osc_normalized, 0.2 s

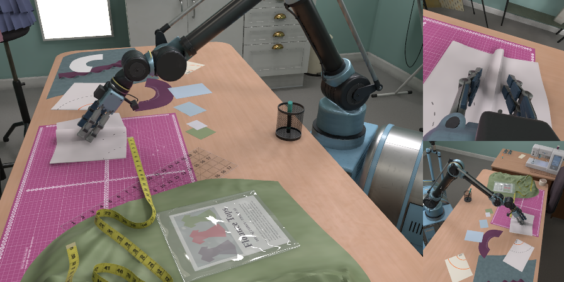R 851 703 33, 44 50 -75, 75 -67 -1, 60. Camera -61 1404 614, 47 -73 -50, -84 -54 0

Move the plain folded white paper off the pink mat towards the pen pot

[0.032, -0.031, 0.004, 0.001, -0.002, -0.004, 0.16]
